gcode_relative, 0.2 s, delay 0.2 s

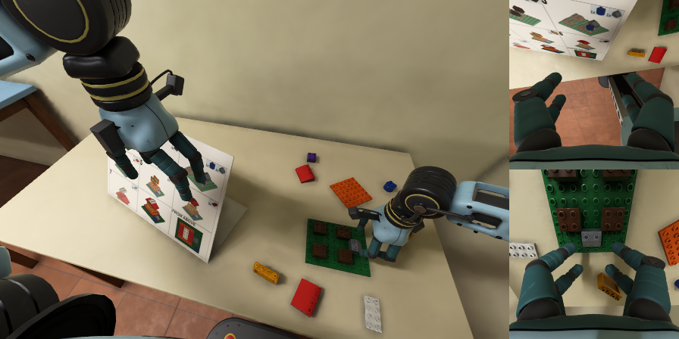R 400 -210 58, 2 1 -100, 100 3 2, 46, tips 18 -31 131, 19 31 131, -19 25 130, -19 -25 131. L 302 210 311, 0 0 -100, -17 -99 0, 89, tips 19 53 131, 19 -52 131, -19 -52 131, -19 52 131. Base. Head 14 49. Camera 129 19 565, 64 16 -75, 24 -97 0

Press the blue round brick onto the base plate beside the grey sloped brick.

T1 G91 G1 X13.5 Y0.7 Z-5.9 A-0.2 B0.5 C0.0 S43.9
T1 M100 (middle) 0.0 1.2 0.3
T2 G91 G1 X0.4 Y0.1 Z-0.1
